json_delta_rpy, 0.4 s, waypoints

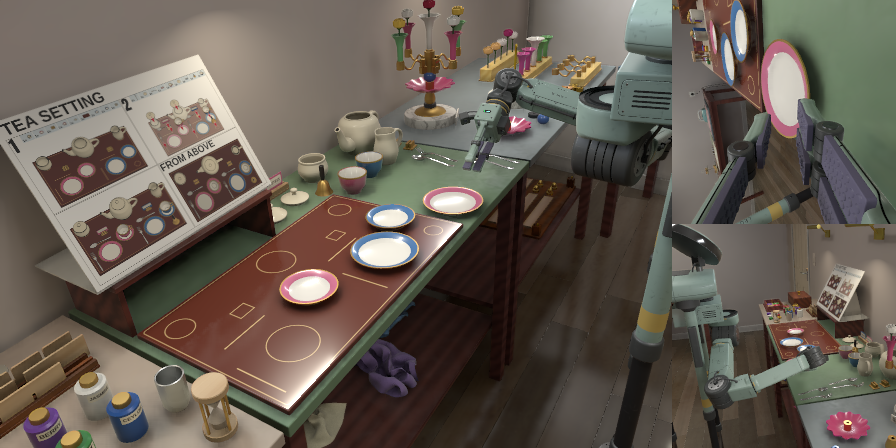R 543 -158 72, 6 87 -49, -4 -49 -87, 22. Base. Camera 120 1090 643, 49 -72 -49, -85 -51 -9

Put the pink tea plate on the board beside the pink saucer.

{"arm": {"position": {"x": 3.8, "y": 43.0, "z": -45.4}, "rotation": {"roll": -0.4, "pitch": -0.4, "yaw": 0.2}}, "base": {"forward": -0.2, "left": -0.2, "turn_left": 0.0}}
